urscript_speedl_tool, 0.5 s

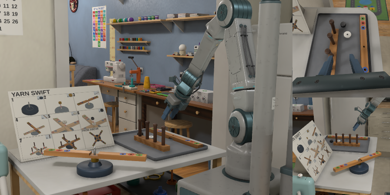R 101 326 1566, -40 81 43, 73 0 69, 44. Camera 1310, 0 15 99, 100 -1 0

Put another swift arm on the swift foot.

speedl(in_tool([0.001, 0.160, 0.050, -0.13, 0.02, 0.19]), a=5)
rq_move(154)
